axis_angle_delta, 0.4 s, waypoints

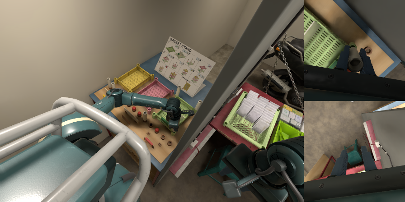R 360 -163 471, 0 0 -100, 0 100 0, 32. L 501 117 129, 16 -21 -96, -78 -63 1, 23. Base. Camera 140 -69 897, 37 44 -82, 81 -59 5

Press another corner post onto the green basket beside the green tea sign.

right position: -0.1 0.1 0.0; rotation: -0.01 -0.97 -0.23 0.3
left position: 0.2 -0.2 -2.1; rotation: -0.81 -0.59 -0.03 0.6; gripper: 0.0
base: -0.1 0.0 0.0
